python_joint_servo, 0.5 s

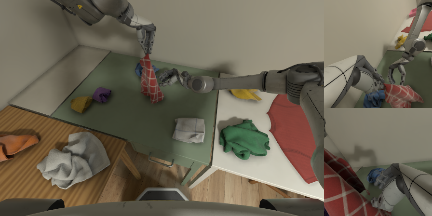R joints 68 45 -96 81 -65 -12 -139, 697 3 873, 5 86 -50, 100 -5 1, 32, tips 15 26 134, 25 75 136, 6 75 135, -11 76 132. L joints 126 44 -145 96 14 17 112, 683 62 1063, -1 0 -100, -61 79 0, 0, tips 17 -44 135, 26 -54 136, 5 -51 135, -11 -51 132. Torso joints 705. Base. Head 0 53. Camera 130 -1 1394, 59 0 -80, 0 -100 0
right.servo_j([1.178, 0.791, -1.681, 1.420, -1.127, -0.206, -2.426])
right.gripper.move(0.032)
right.move_thumb(0.015, 0.026, 0.134)
right.move_index(0.025, 0.075, 0.136)
right.move_middle(0.006, 0.075, 0.135)
right.move_ring(-0.011, 0.076, 0.132)
left.servo_j([2.196, 0.766, -2.530, 1.670, 0.244, 0.288, 1.959])
left.gripper.move(0.000)
left.move_thumb(0.017, -0.044, 0.135)
left.move_index(0.026, -0.054, 0.136)
left.move_middle(0.005, -0.051, 0.135)
left.move_ring(-0.011, -0.051, 0.132)
torso.move(0.705)
base.move(0.000, 0.000, 0.000)
head.move(0.000, 0.930)

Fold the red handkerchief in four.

right.servo_j([1.206, 0.762, -1.730, 1.410, -1.086, -0.239, -2.433])
right.move_thumb(0.015, 0.027, 0.134)
left.servo_j([2.198, 0.767, -2.531, 1.669, 0.244, 0.291, 1.959])
left.move_thumb(0.023, -0.085, 0.113)
left.move_index(0.018, -0.030, 0.123)
left.move_middle(0.005, -0.039, 0.128)
torso.move(0.704)
head.move(0.001, 0.931)
